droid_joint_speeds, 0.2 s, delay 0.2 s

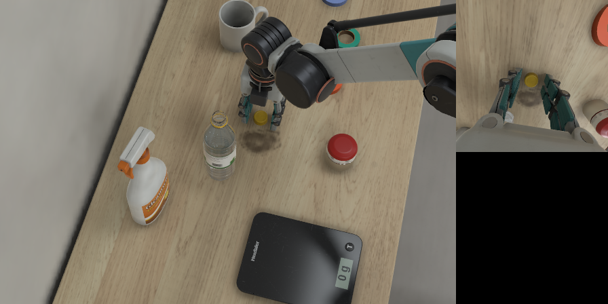R joints 30 58 139 0 90 -118, 648 -349 28, 0 0 -100, -100 3 0, 50. Torso joints 208. Camera 505 456 1417, 12 -45 -89, -97 -26 0

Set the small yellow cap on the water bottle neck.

[0.00, 0.01, 0.00, 0.00, 0.01, 0.00, 0.92, 0.000]
